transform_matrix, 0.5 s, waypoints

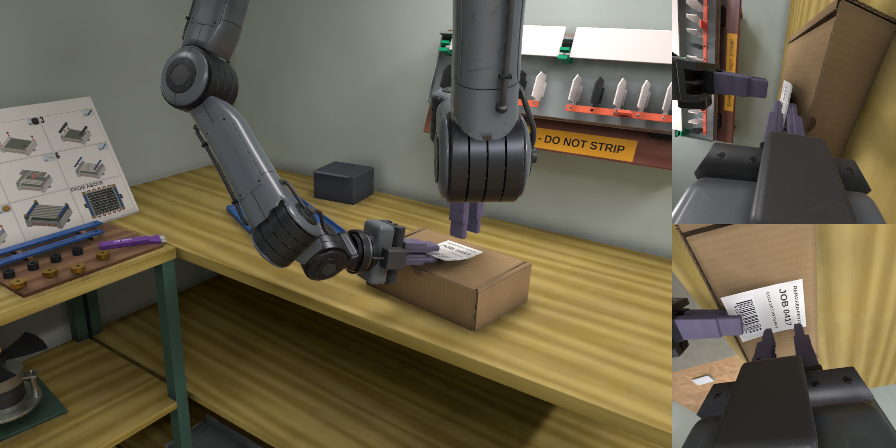R 282 16 126, 0 0 -100, 97 24 0, 29. L 208 21 95, 98 -3 -20, -20 -5 -98, 8. Base. Camera -419 -751 512, 47 81 -35, 87 -50 0
right matrix: -0.236 0.972 0.003 0.282 0.972 0.236 -0.002 0.016 -0.003 0.002 -1.000 0.126; gripper: 0.029
left matrix: -0.019 -0.202 0.979 0.208 -0.999 -0.047 -0.029 0.021 0.051 -0.978 -0.200 0.095; gripper: 0.008
base: 0.000 0.000 0.000

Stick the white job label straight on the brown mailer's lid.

right matrix: -0.235 0.972 0.003 0.279 0.972 0.235 -0.002 0.029 -0.002 0.002 -1.000 0.098
left matrix: -0.019 -0.202 0.979 0.208 -0.998 -0.047 -0.029 0.021 0.052 -0.978 -0.201 0.095; gripper: 0.009
